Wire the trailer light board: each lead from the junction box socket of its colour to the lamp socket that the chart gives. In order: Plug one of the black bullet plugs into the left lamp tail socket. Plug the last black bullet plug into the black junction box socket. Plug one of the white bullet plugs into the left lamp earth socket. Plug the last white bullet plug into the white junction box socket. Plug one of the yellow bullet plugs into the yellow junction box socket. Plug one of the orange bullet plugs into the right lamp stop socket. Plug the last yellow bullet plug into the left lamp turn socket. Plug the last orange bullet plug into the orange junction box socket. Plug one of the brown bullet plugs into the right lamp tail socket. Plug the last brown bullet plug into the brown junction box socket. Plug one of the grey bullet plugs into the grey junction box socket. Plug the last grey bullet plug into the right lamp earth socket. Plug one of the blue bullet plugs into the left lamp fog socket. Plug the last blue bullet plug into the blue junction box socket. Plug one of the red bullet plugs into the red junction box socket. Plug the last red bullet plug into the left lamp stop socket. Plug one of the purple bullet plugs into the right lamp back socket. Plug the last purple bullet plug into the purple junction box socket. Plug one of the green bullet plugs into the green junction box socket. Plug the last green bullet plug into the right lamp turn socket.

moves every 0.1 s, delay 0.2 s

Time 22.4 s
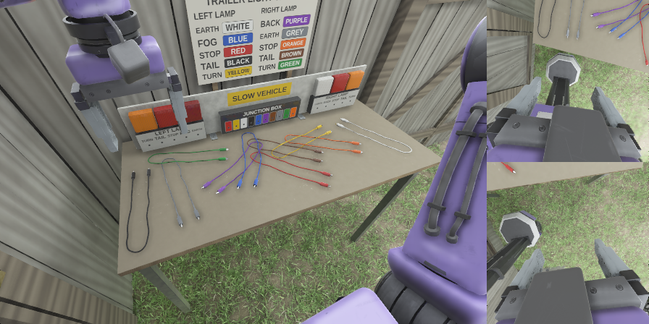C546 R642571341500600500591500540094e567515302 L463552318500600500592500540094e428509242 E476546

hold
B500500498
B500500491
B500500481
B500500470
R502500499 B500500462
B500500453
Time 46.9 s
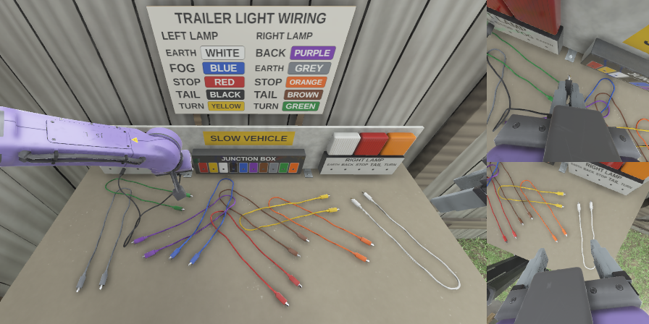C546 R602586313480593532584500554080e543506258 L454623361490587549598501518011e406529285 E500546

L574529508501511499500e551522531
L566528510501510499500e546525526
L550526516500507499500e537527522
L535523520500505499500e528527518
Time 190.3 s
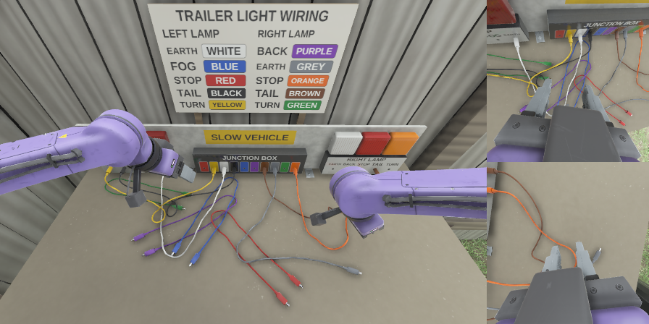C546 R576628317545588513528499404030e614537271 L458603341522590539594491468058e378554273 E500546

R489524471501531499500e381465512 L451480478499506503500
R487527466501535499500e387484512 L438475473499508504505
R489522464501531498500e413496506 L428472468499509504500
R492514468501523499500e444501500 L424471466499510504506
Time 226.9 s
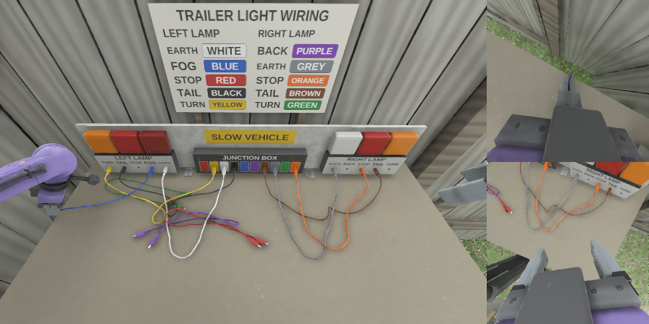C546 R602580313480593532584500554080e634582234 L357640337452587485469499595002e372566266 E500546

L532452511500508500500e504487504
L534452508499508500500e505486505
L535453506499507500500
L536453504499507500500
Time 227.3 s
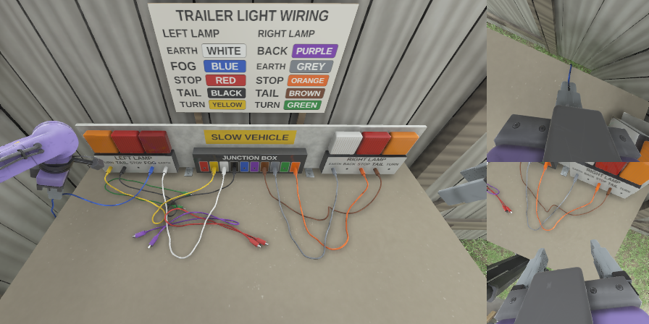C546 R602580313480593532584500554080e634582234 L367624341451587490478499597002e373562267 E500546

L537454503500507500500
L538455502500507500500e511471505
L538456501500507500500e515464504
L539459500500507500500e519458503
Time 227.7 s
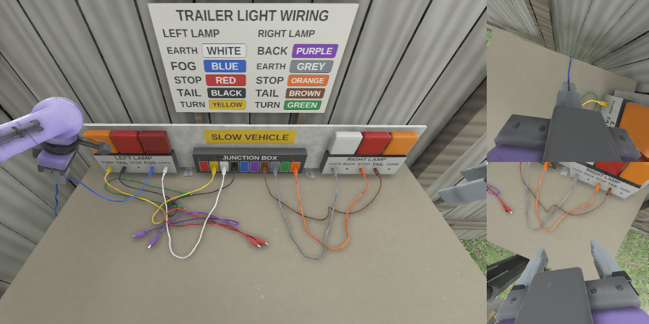C546 R602580313480593532584500554080e634582234 L378609343451587493486499599002e375556268 E500546

L540465498500507500500e522457502
L542473496499507500500e524458501
L543483494500506500500e525461501
L544493493500506500500e524468503
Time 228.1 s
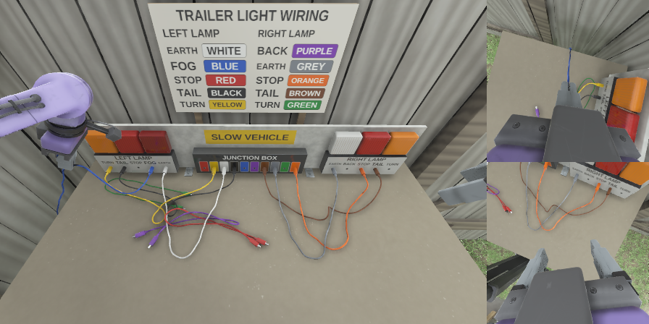C546 R602580313480593532584500554080e634582234 L391595343450587498494499600002e380543269 E500546

L546501491500505500500e523473505
L547507490500505500500e524476506
L547510489500505500500e524480507
L544512488500505499500e525480506
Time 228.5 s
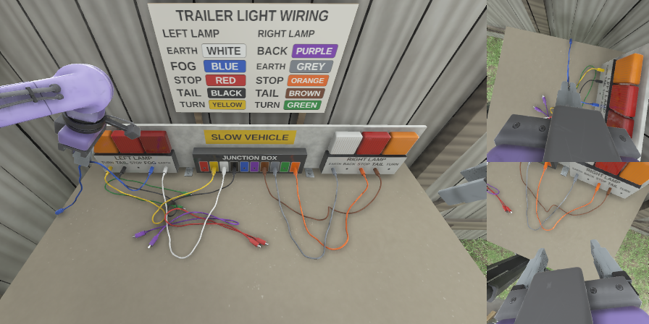C546 R602580313480593532584500554080e634582234 L405591341450586501501499600002e388532270 E500546

L537516486499505499500e521483504
L528520482499504499500e513489502
L516527478500503499500
L504532473
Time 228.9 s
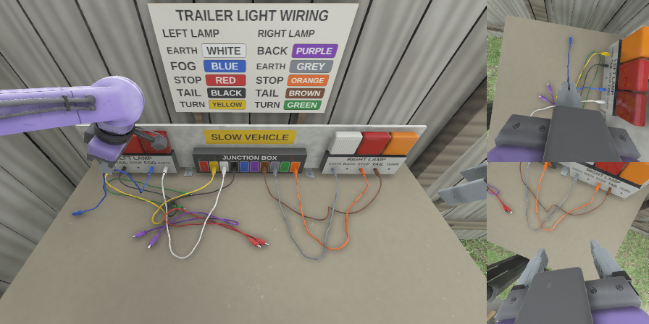C546 R602580313480593532584500554080e634582234 L420595337450586504507499600002e396525272 E500546

L493538470e489503491
L486541467500501500500e491500488
L483543466e494497488
L481543467e497496490
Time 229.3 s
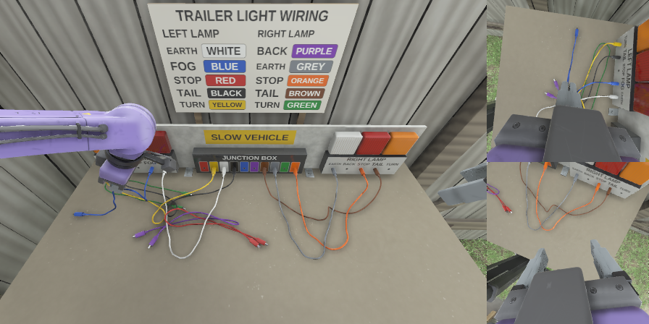C546 R602580313479593532584500554080e634582234 L423605329450587505509499600002e395525271 E500546

L480543471e499497494
L479543476e502498499
L478544482e504500505
L477543486e506501510
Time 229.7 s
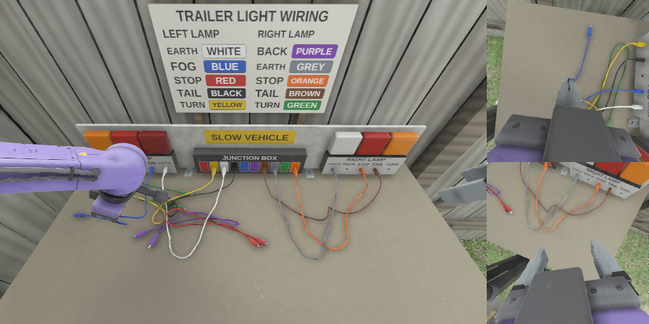C546 R602580313479593532584500554080e634582234 L417619319450586506510499599002e394524268 E500546

L476543490e510501515
L475543492e517500520
L476542493e529496526
L476541493e551491535
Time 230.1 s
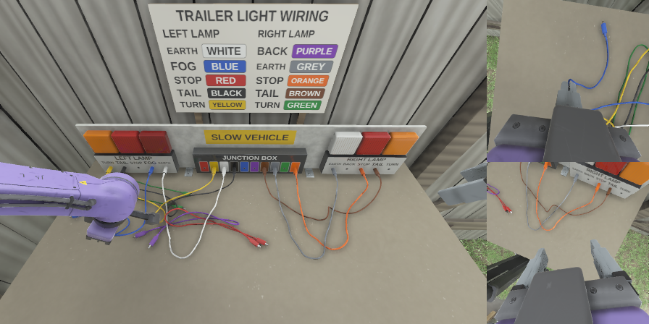C546 R602580313479593532584500554080e634582234 L410633314450586505510499600002e396524271 E500546

L480535494e569490538
L485526496e575493535
L491516498500500499500e560497525
Le536500513
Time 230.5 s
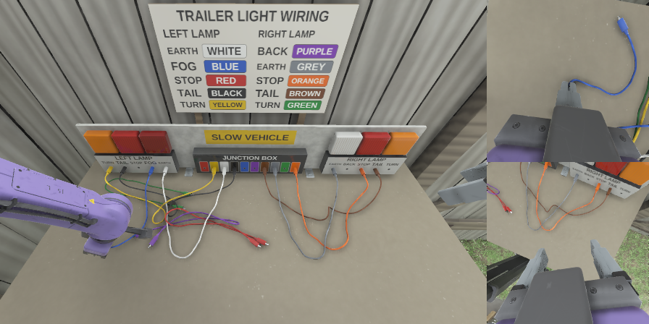C546 R602580313480593532584500554080e634582234 L402647311450586505510499600002e410522281 E500546

L498503500500500499521
hold
hold
hold
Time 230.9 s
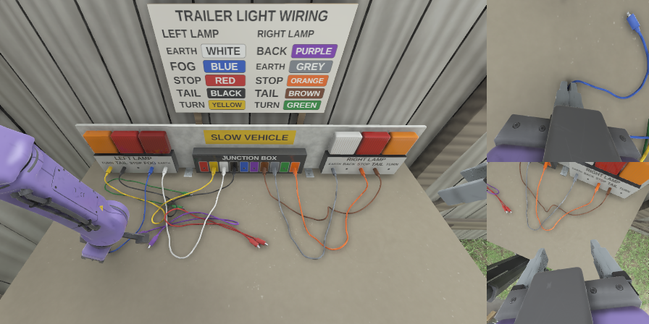C546 R602580313479593532584500554080e633582234 L399651311450587506510499599020e424522287 E500546

L501496500
L501491499
L502481499
L502470499
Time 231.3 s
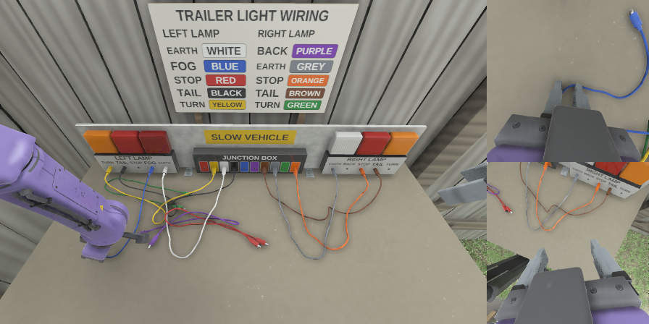C546 R602580313479593532584500554080e634582234 L399651311450587506510499599023e425522287 E500546

L504461499e494474464
L504457499e491474459
L504462499e491479462
L503471499e494485471
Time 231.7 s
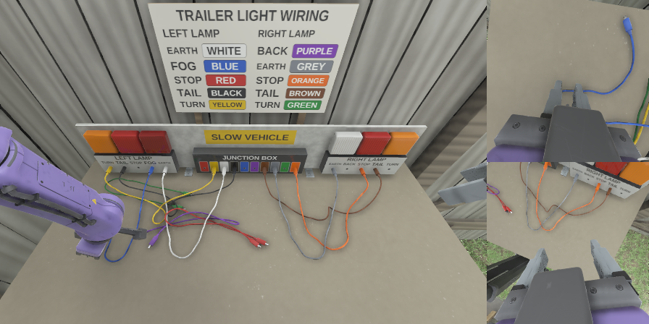C546 R602580313480593532584500554080e634582234 L400642311450587506510499599023e425516280 E500546

L502482500e497491481
L501490500e498496491
hold
hold
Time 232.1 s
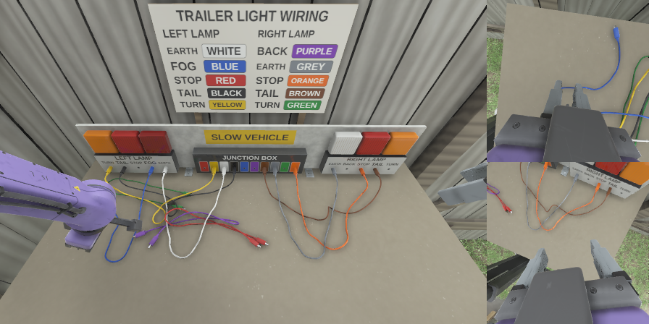C546 R602580314479593532584500554080e634582234 L401632311451587506510499599023e422510269 E500546

hold
hold
L492501507500498500500
L483501515500496500503
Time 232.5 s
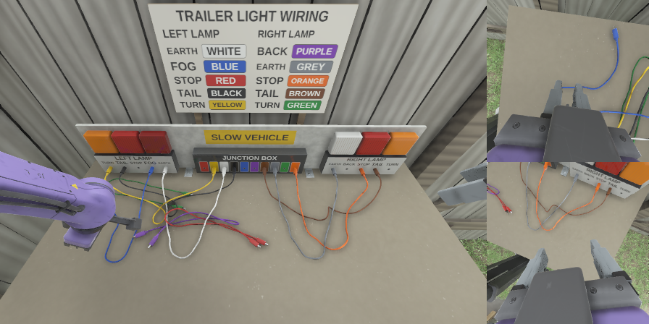C546 R602580313479593532584500554080e634582234 L401631311450587506510499599023e422509268 E500546

L469502528500493500500e483513514
L458503538500491500500e476519518
L450504544500489500500e472525522
L447505547500488500504e471528525
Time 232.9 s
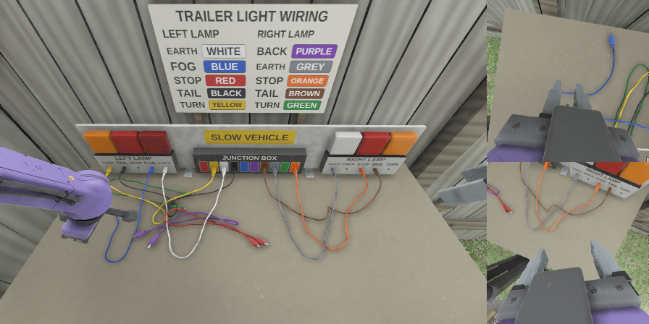C546 R602580313479593532584500554080e633582234 L395631316450587503505500600026e419511270 E500546

L446507547500488500500e473532527
L447510547500489501500e475536529
L450514545501489501500e478540529
L454516541501490501500
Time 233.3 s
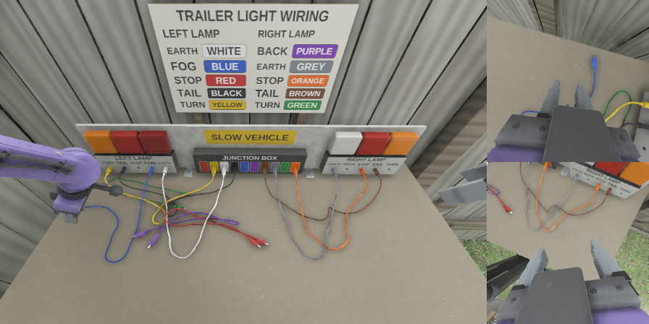C546 R602580313479593532584500554080e634582234 L379633331451587496492500600030e410520278 E500546

L464515532501492500500
L475511522501495500500
L487506512
L495502506
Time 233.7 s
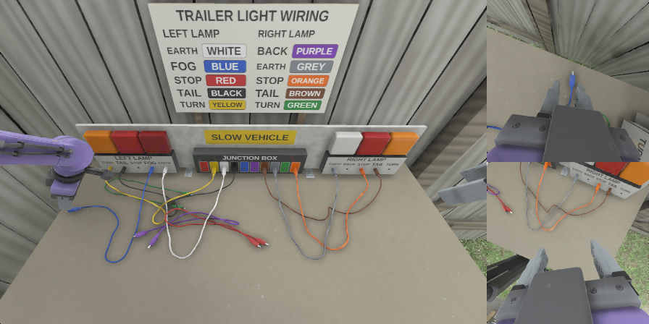C546 R602580313479593532584500554080e634582233 L365638343451587490481500598030e404532287 E500546

hold
hold
hold
hold
